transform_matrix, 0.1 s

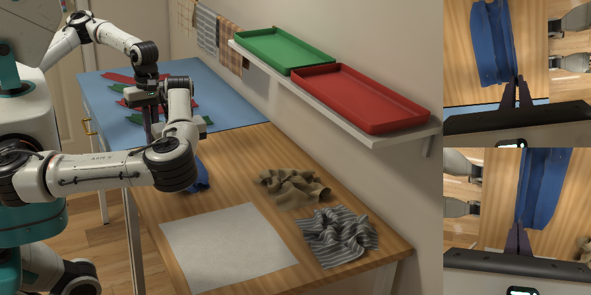R 424 -92 837, 0 9 -100, 100 3 1, 2. L 410 107 846, 0 -9 -100, -100 -5 1, 8. Base. Camera 96 -1138 1554, 34 80 -50, 92 -39 0
right matrix: -0.030 1.000 0.003 0.424 0.996 0.030 0.088 -0.092 0.088 0.005 -0.996 0.837; gripper: 0.002
left matrix: 0.047 -0.999 -0.003 0.410 -0.995 -0.046 -0.086 0.107 0.086 0.007 -0.996 0.846; gripper: 0.008
base: 0.000 0.000 0.000

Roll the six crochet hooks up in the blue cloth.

right matrix: -0.029 1.000 -0.009 0.439 0.996 0.030 0.083 -0.092 0.083 -0.006 -0.996 0.851
left matrix: 0.038 -0.999 -0.004 0.427 -0.996 -0.037 -0.086 0.109 0.086 0.007 -0.996 0.864; gripper: 0.007
